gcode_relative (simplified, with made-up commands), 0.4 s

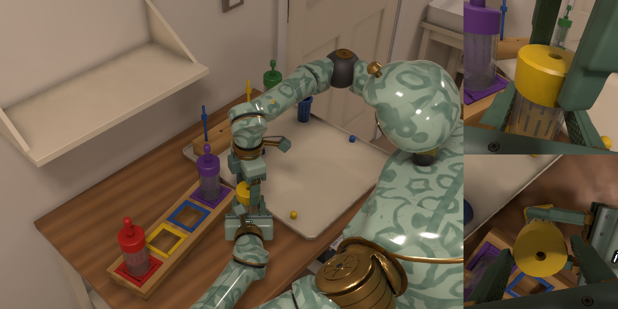R 469 8 134, 1 1 -100, -84 54 0, 69. L 475 0 84, 60 -79 -13, -80 -60 0, 54. Base. Camera -66 707 1017, 48 -58 -66, -79 -61 -4

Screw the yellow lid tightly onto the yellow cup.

T1 G91 G1 X0.5 Y-0.2 Z-0.4 A-0.2 B-0.1 C17.5 S69.2
T2 G91 G1 X0.0 Y0.0 Z0.0 A0.0 B0.0 C0.0 S43.9
